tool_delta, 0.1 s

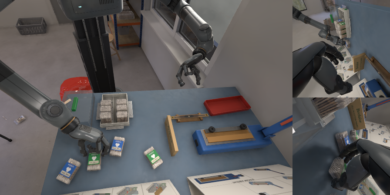R -157 590 180, 6 85 -53, 99 0 13, 53, tips 16 12 124, 27 81 124, 6 81 124, -13 40 67. L 246 464 473, 12 43 -90, 99 -1 12, 62, tips 17 -7 124, 27 -85 125, 6 -86 125, -13 -40 67. Camera 617, 6 78 62, 100 -8 0

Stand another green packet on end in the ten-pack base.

R501500502500500500499t500500500i500500500m500499500r500500500 L500500500500500500499t500500500i501500500m500500500r500500500
